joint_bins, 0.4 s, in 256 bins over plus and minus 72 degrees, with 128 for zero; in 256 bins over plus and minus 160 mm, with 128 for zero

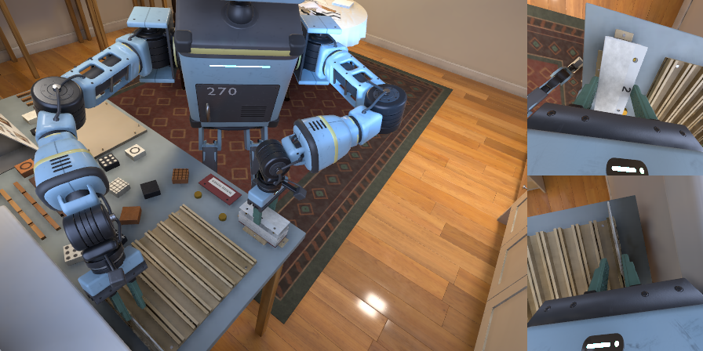R joints 115 34 -109 62 -78 46 -21, 712 -258 79, 41 25 -88, 69 -71 12, 24. L joints 117 21 -105 99 89 -75 -57, 471 56 69, 0 0 -100, 70 -71 1, 57. Torso joints 424. Base. Camera 993 -70 767, -69 14 -71, 12 99 8

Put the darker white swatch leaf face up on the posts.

122 126 129 121 129 125 123 57 126 128 127 127 126 129 128 119 128 128 128 128
